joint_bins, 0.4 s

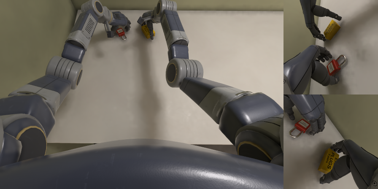R joints -17 57 19 29 -1 -48 -25, 714 -33 26, 3 1 -100, 90 44 3, 96, tips 15 -9 124, 21 103 125, 4 103 125, -13 103 122, -28 100 105. L joints 7 56 -28 32 50 -53 -71, 708 119 23, 26 13 -96, -46 89 0, 61, tips 15 -9 124, 21 -85 125, 4 -85 125, -13 -86 122, -27 -87 109. Torso joints 597. Base. Head 0 69. Camera 91 1 632, 36 0 -93, 0 -100 0

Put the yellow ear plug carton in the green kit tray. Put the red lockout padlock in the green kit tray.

129 128 128 125 128 132 127 255 128 128 128 128 128 128 128 128 128 128 128 128 128 129 127 127 128 129 123 130 131 124 161 128 128 128 128 128 128 128 128 128 128 128 128 128 128 128 128 128 128 128 128 128
